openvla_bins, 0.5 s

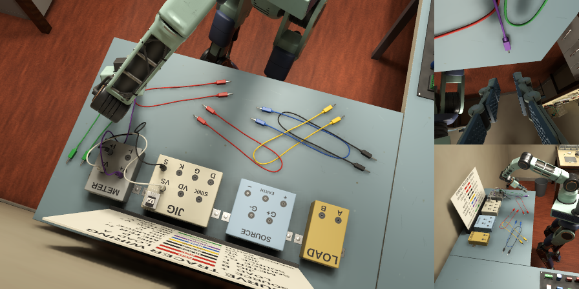R -229 -235 992, -2 -52 85, -100 3 0, 26. Base. Camera 1772, -1 -30 -95

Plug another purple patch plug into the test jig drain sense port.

125 121 141 132 128 127 48 128 128 128
